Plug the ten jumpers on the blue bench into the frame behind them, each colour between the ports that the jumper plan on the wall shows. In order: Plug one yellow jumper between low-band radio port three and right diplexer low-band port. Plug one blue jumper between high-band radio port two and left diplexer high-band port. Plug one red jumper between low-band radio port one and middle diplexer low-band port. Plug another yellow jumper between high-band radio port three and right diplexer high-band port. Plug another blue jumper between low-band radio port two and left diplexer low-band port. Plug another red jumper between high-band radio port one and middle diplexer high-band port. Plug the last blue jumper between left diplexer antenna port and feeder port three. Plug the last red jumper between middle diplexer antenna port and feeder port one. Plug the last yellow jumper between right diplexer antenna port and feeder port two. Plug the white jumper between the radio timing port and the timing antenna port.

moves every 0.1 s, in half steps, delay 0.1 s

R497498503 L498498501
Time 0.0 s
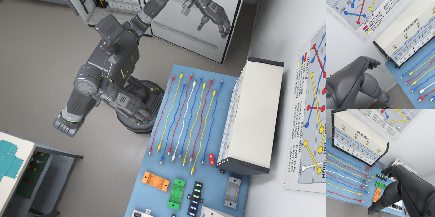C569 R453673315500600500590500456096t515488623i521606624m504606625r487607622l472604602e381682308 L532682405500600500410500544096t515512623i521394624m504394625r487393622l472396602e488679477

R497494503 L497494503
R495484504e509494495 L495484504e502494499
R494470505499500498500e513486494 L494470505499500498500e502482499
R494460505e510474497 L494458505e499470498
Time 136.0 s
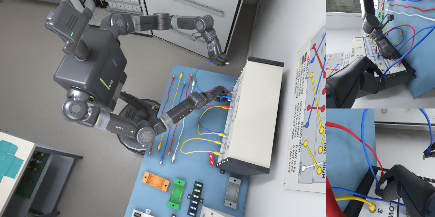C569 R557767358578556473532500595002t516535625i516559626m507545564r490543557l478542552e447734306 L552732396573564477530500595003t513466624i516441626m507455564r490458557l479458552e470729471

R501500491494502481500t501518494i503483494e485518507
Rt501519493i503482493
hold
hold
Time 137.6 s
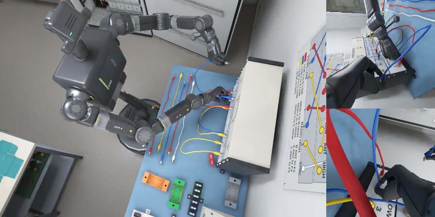C569 R558766358585544470534498594000t517537625i516558626m507545563r489543556l478542551e445736307 L552732396573564477530500595003t514466624i516441626m507455564r490458557l479458552e470729470

R506498492t500523490i504477489m500500502r500499502l500499501
R501496497t499505497i501494497m500499504r501497504l501499503
R499496498t498493499i499506499m500497509r500498508l501497506
R496494499500502500500t497491500i497507500m499498508r500499507l501498507
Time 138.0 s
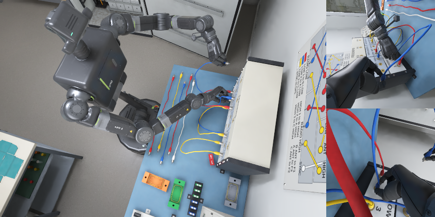C569 R558766358584544469535499594002t517535624i517559625m507544566r490540559l478540553e445737308 L553733396573564477530500595003t514466624i516441626m507455564r490458557l479458552e470729470

R486484502501500504500t498492500i498508500m499500506
R473474507503498510500t499494500i499504500r500500502
R456458512504496513500t499496500i500501500
R440444517505496515500i500499500
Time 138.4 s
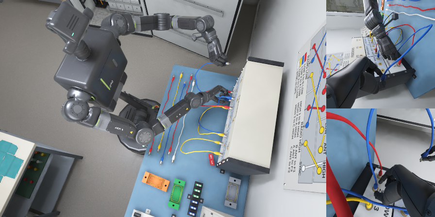C569 R555763359582548470535499594014t515526624i515567625m506543574r490540566l479539559e445736303 L553733396573564477530500595003t514466624i516441626m507455564r490458557l479458552e470729471

R429434520505496515500t499499500
R421428523505496515500t500501500
R417426524503496516500t501503500
R417426518503498516500 L496496495
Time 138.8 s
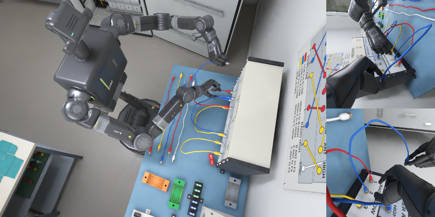C569 R540750364578558475531499595014t514525624i515566625m506543574r490540566l479539559e444734297 L553733396573564477530500595003t514466624i516441626m507455564r490458557l479458552e470729471

R427436496504500511500 L491496478
R438450469503504510500 L484498455
R450466436502508506500 L477500426
R459480410501510502500 L478502410
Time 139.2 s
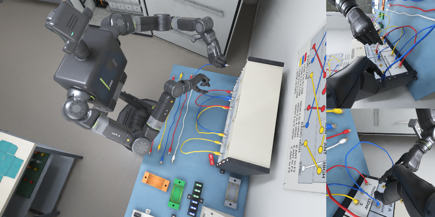C569 R526738362573564475532500595012t515528624i515566625m506543574r490540566l479539559e441733289 L551733390573564477530500595003t514466624i516441626m507455564r490458557l479458552e472731467

R463486396501510502500 L496514420
R462486394500512500500 L517528442500502500500
R463486396500512500500 L533536466
R464488398500512500500 L536534482
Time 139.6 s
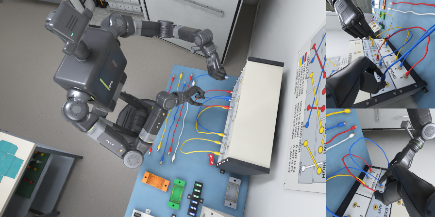C569 R519736343571564471538500592012t515528624i515566625m506543574r490540566l479539559e434733278 L551736376573564477530500595003t514466624i516441626m507455564r490458557l479458552e475733459

R464486400500510500500 L527524492t500492497i501509497
R464486398500510500500 L515512495t500493498i501508498
R463486396500512500500 L503504497
R463486396500512500500
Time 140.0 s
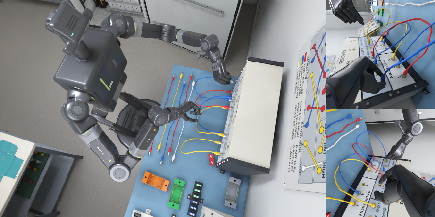C569 R511733318568564465546500589012t515528624i515566625m506543574r490540566l479539559e417728260 L557742373573564476531500595003t513466624i516442626m507455564r490458557l479458552e477734454

R464486398498512501500 Lt502493498
R466486398498512501500
R466486400500510500500
R468488405500510500500
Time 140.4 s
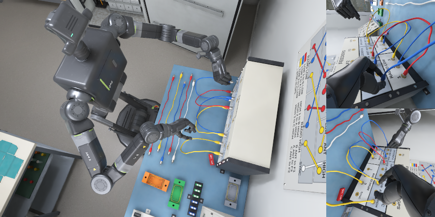C569 R504731299565564459553500585012t515528624i515566625m506543574r490540566l479539559e405722251 L557742373573564476531500595003t513466624i516442626m507455564r490458557l479458552e477734454

R472490425500508500500
R481492447500506500500
R490494474
hold
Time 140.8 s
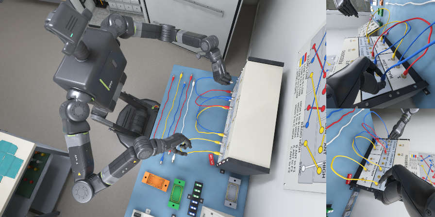C569 R499729282563564456558500582012t515528624i515566625m506543574r490540566l479539559e391714244 L557742373573564476531500595003t513466624i516442626m507455564r490458557l479458552e477734454

hold
R499498503
hold
L498496501
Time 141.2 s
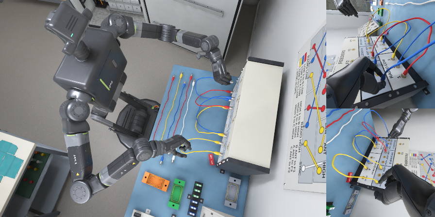C569 R498729281563564456558500582012t515528624i515566625m506543574r490540566l479539559e391714244 L557742373573564476531500595003t513466624i516442626m507455564r490458557l479458552e477734454

hold
R497498503 L499496503
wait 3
L506496500501498504500
L513494500502498506500
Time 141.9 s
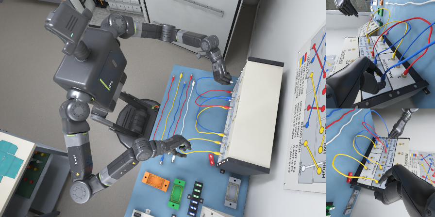C569 R498729282563564456558500582012t515528624i515566625m506543574r490540566l479539559e391714244 L558742373572565477530500595003t513466624i516442626m507455564r490458557l479458552e477733453

L514494498502498506500
L511498496
L510498497499498498500
L508498499497498490500
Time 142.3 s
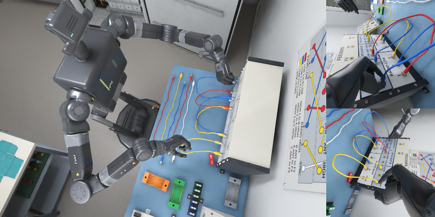C569 R498729282563564456558500582012t515528624i515566625m506543574r490540566l479539559e391714244 L561742372571567478529500596003t513466624i516442626m507455564r490458557l479458552e479732451

L504500501493500479500
L503500503490500469500t501492498i501508497
L501500504489498466500t501490497i501509496r499499499e464536511
L501498504490498469500t501488497i502511496m500500499l500500499
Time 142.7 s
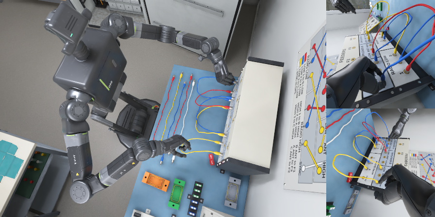C569 R498729282563564456558500582012t515528624i515566625m506543574r490540566l479539559e391714244 L562742372580554476529500596003t514466624i516442626m507455564r490458557l479458552e476735452

L503498503494498481500t502487496i502512496
Lt501485495i502513495r500500499
Lt501484495i502515495
hold
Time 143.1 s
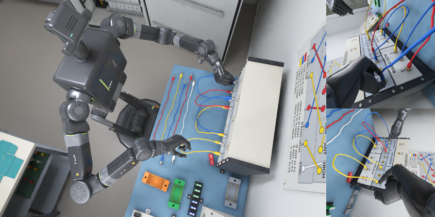C569 R498729282563564456558500582012t515528624i515566625m506543574r490540566l479539559e391714244 L562742372586545475528500596002t514466624i516443625m507455563r490457556l478458551e472739454

hold
Li503515494
Lt502483494i503517493
L506496500t503472488i505527487m500500501
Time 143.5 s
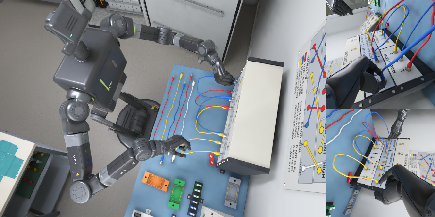C569 R498729282563564456558500582012t515528624i515566625m506543574r490540566l479539559e391714244 L562742372586545475528500596002t514466624i516443625m507455563r490457556l478458551e472739454

L510496499499496498500t504465483i506533482
L516496499t505465483
L522498497m500500499
L525496498i506533481
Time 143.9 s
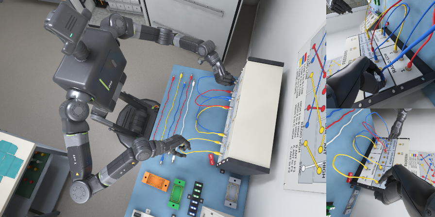C569 R498729282563564456558500582012t515528624i515566625m506543574r490540566l479539559e391714244 L562742372586545476527500596001t514465624i517443625m507455563r490457556l478458551e472739452

L527496500
L527498498
hold
hold
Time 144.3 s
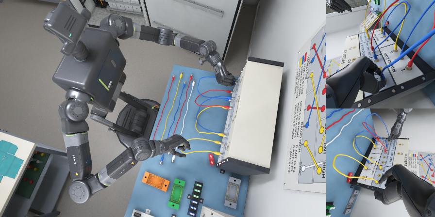C569 R497728282563564456558500582012t515528624i515566625m506543574r490540566l479539559e391714244 L564742372586545476527500596001t515465624i517443625m507455563r490457556l478458551e473739452

R506500500
Lt504471487i505529485
L515498502t501487496i501513495
L511498503t500501500i500499500
L505498503t500501500
L499496504t500501500i500499500
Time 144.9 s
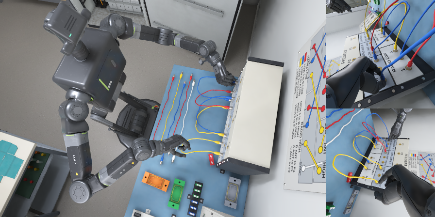C569 R498729282563564456558500582012t515528624i515566625m506543574r490540566l479539559e391714244 L564742372586544476527500596002t514466624i516442625m507455563r490457556l478458551e473739452

L494496506t500502500i500499500
L492494507499500503500t500504500i500497500m500500501
L482484508502500506500t500505500i499495499m500500502r500502504l500501501
L470472512504502511500t500501500i499498499m500501507r500501504l501502505
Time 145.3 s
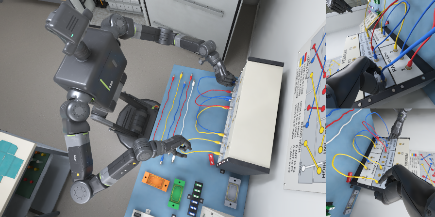C569 R499729281563564456558500582012t515528624i515566625m506543574r490540566l479539559e391714244 L563742372586544476527500596007t515469624i516438626m507455563r490457556l478458551e472739453

L455460516505500515500t500501500i499498500m500500505r500503504l500501504
L445458519504496518500m499499504r500501505l500501503
L441474521503486516500m499499503r500500505l500500502
L446500521501474510500
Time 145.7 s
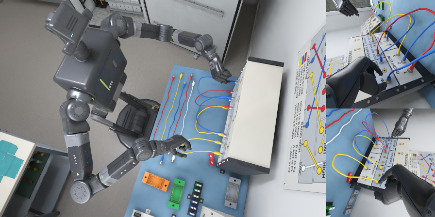C569 R498729282563564456558500582012t515528624i515566625m506543574r490540566l479539559e391714244 L555735375582553478526500597011t515471624i515435625m507455569r490460562l478460555e472736458

R496500501500504500500t500502500i500498500 L450516520499466504500m500500502r500500502l501500502e456538501
R494504502500508500500t500499500i499500500 L455522518499462503500m500500502
R489514504500516500500t500502500i500498500 L455526518498460501500l500500502
R480528504500526500500t500508498i501492498m500500498r500500498l500501499 L457528518498460501500
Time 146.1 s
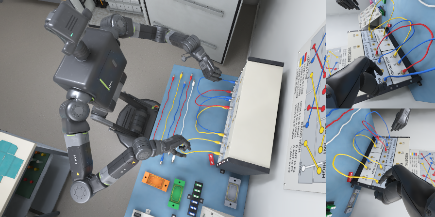C569 R498730282561564453561500579011t515528624i515565625m506543574r490540566l479539559e391715245 L543738381582558499500501600011t515471624i515435625m506455572r490460566l479460558e462745458

R476534503500534500500t499500500i500499500m500500501r500500501l500500501 L458528520498460501500m500501501l500500501
R474538504500538500500t500498501r500500501l500500501 L458528520500460500500
R474538504498540501500 L458528520500460500500m500501501
R474540504498540501500 L458528520499460503500m500500501
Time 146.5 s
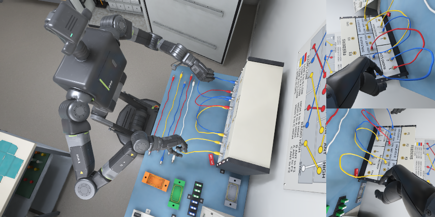C569 R493736281550565442576500565008t515530624i516563625m506543574r490540566l478539560e391722248 L535744385579558518476503597011t515471624i515435625m506456573r490460566l478460559e453752453

R474538504500540500500 L460526521499460503500m500500501
R476538503500540500500 L460528521500460500500
R476538503498540501500 L460528519500460500500
R475540502498540501500 L460528519501460502500
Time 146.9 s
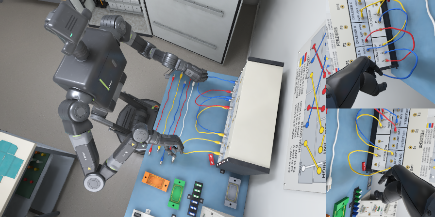C569 R486746281529565429593500537010t515529625i515564625m506543574r490540566l478539560e395736258 L525751390569559542446503584011t515471624i515435625m506456574r490460566l478460559e439761442

R475540502500540500500 L460528521499460503500e463514468
R475540502500540500500 L460530521498460501500e474508483
R472538505498538501500 L455530523500462500500e482504497
R465540509498536501500 L445530524501462502500e479504500
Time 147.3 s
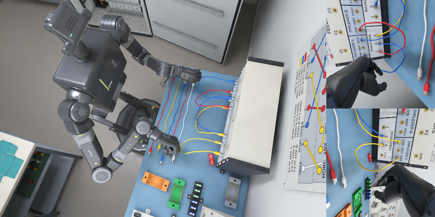C569 R481753281510565424599499512010t515529625i515564625m506543574r490540566l478539560e397742265 L517756394556561557427504568011t515471624i515435625m506456574r490460566l478460559e433763438

R446538515498534501500 L429532527499464504500e471504507
R425538522500530500500 L415536529497466505500e461504515
R408538529500528500500e446542548 L407536531497468505500e445504513
R405536532501526502500e426552572 L407536530497470505500e435504506
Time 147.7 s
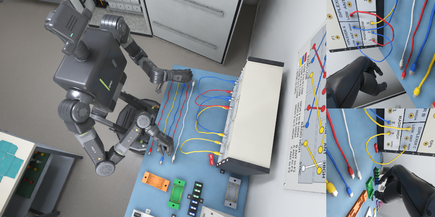C569 R469762284491564424599499488010t515529625i515564625m506543574r490540566l478539560e394749272 L502763400538562568412502547011t515471624i515435625m506456574r490460566l478460559e427764440

R411538530501522502500e416548579 L418536526499476504500
R428538523498518501500e419532570 L437536520499484504500
R451532518498510501500e435518552 L461528515
R471524509e456508533 L482518508
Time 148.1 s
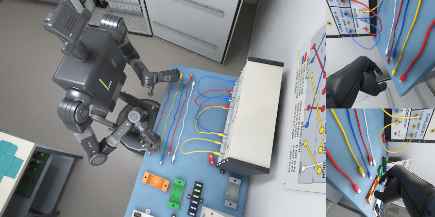C569 R449771290478565427596500471010t515529625i515564625m506543574r490540566l478539560e374759289 L483772406523564573405500530011t515471624i515435625m506456574r490460566l478460559e413764443

R490512503e477502514 L496510501
R500504500
L502500499
hold
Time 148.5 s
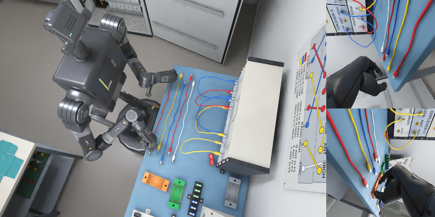C569 R446773291478564427596500471010t515529625i515564625m506543574r490540566l478539560e371759291 L482774406523564573405500530011t515471624i515435625m506456574r490460566l478460559e412764444

hold
hold
hold
R506500498 L506502500
hold
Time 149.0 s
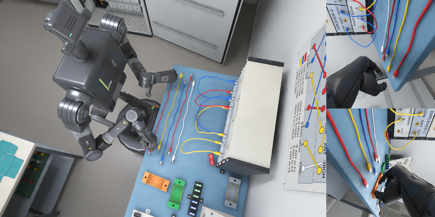C569 R446773291478564427596500471010t515529625i515564625m506543574r490540566l478539560e371759291 L482774407523564573405500530011t515471624i515435625m506456574r490460566l478460559e412764444

R504500501
R503500501 L502500499
hold
R502502499 L502502499
R500512500499502498500 L501512497499500498500
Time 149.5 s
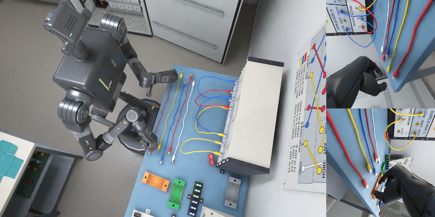C569 R447773291478564427596500471010t515529625i515564625m506543574r490540566l478539560e372759291 L482774407523564573405500530011t515471624i515435625m506456574r490460566l478460559e412764444

R501522502499502496500e478502517 L499524498498500494500
R499534504498500494500e469504527 L499534498498500492500
R499540504498500492500e471502520 L499538498498500494500
R499538503 L502536499499500496500
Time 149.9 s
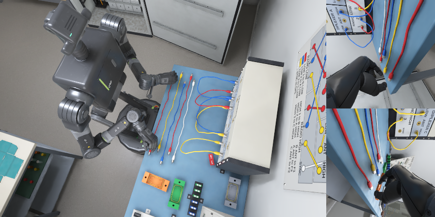C569 R446779292479564426595497470010t515529625i515564625m506543574r490540566l478539560e368759294 L482779406525564572405504530011t515471624i515435625m506456574r490460566l478460559e410763446

R502530499 L502530499
R504522499 L504522499
R502514499 L502514499
hold
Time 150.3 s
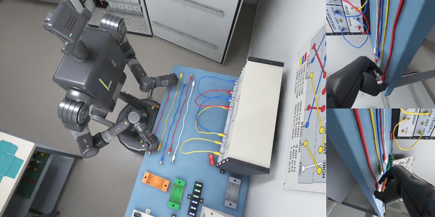C569 R446785292480564426595495470010t514529625i515564625m506543574r490540566l478539560e366759295 L482785406526564572405505530011t514471624i515435625m506456574r490460566l478460559e409763447

R500504500 Lt502500500
Rt502504500i500497500 Lt503498501i500503500
R502502499t502506500i500496500 Lt502496501i500505500
Ri500495500 Li500505500
Rt502506500i500495500 Lt502494500i500506500
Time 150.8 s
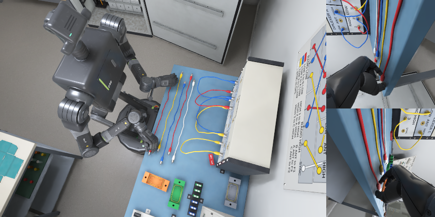C569 R446785292480564426595495470005t513532624i515562626m506543574r490540566l478539560e366759295 L482785406526564572405505530007t512469625i515438626m506456574r490460566l478460559e409763447

Rt502505500i501494500 Lt503493500i501506500
Rt502502499i500497499 Lt502493500i501507500
Rt502506498i501493498m500500499r500500499l501500499 Lt503495498i501505498
Rt503510496i502489496m500500497r500500497l501500497 Lt503491497i502509497m500500498r500500499l501500499
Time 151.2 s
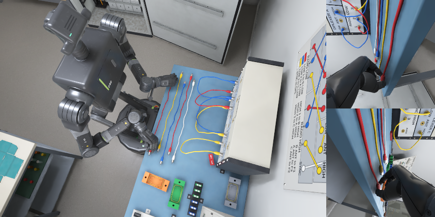C569 R446785292480564426595494470002t513534625i515560626m506543575r490540566l478539560e366759295 L482785406526564572405506530003t513466626i515441627m506456574r490460566l478460559e409763447

Rt503512496i502487495 Lt503487495i502513494m500500497r500500497l501500497
Rm500500497r500500497l501500497 Lm500500497
Rm500500497r500500497 Lm500500497r500500497l501500498
Ri502488496m500500497r500500497l501501498 Li502513496m500500497r500500497l500500498
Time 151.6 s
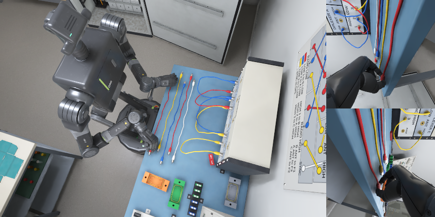C569 R446785292480564426595494470001t513536624i516559625m506543572r490540563l479539557e366759295 L482785406526564572405506530001t513465624i516441626m506456572r490460563l479460557e409763447

Rm500500497r500500497l500500498 Lm500500497l500500498
Lm500500497r500500497l500500498
Rt502511497m500500497r500501497l500500498
R500498500t502513496i502485495m500500497l500501498 L502500499t503486496i503515495m500500497r500499497l500499498
